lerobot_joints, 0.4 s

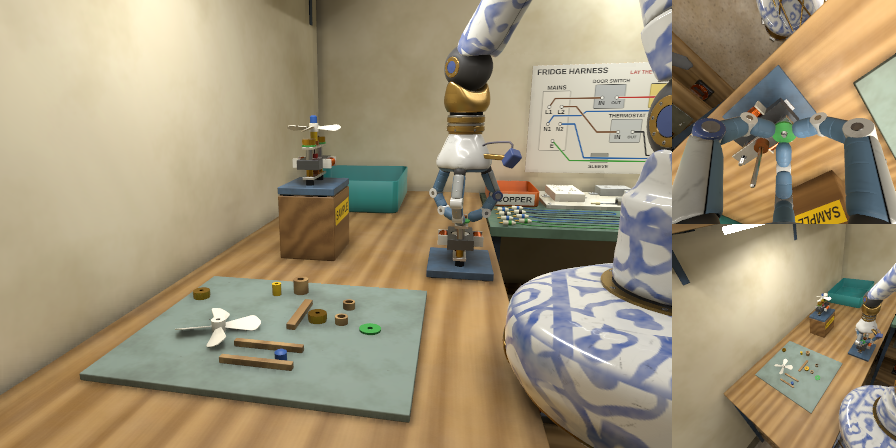R joints 58 20 14 122 -8 39 -67, 325 -270 94, 0 0 -100, 87 49 0, 22, tips 0 -19 132, 17 9 132, -16 9 132. Torso joints 492. Base. Camera 211 558 290, 37 -90 -24, -92 -38 -1
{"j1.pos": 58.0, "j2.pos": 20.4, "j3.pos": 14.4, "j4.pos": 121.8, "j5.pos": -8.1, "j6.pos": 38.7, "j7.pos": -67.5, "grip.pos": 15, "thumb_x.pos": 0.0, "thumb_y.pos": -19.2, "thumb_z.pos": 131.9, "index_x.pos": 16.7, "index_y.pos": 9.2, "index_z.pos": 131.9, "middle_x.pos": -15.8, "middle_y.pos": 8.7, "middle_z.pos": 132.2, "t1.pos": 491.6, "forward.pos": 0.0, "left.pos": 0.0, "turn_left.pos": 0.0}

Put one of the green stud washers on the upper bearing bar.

{"j1.pos": 57.8, "j2.pos": 20.9, "j3.pos": 14.2, "j4.pos": 122.0, "j5.pos": -8.4, "j6.pos": 37.9, "j7.pos": -67.2, "grip.pos": 5, "thumb_x.pos": 0.0, "thumb_y.pos": -16.8, "thumb_z.pos": 130.5, "index_x.pos": 12.8, "index_y.pos": 6.9, "index_z.pos": 129.5, "middle_x.pos": -11.9, "middle_y.pos": 6.6, "middle_z.pos": 129.8, "t1.pos": 491.6, "forward.pos": 0.0, "left.pos": 0.1, "turn_left.pos": 0.0}
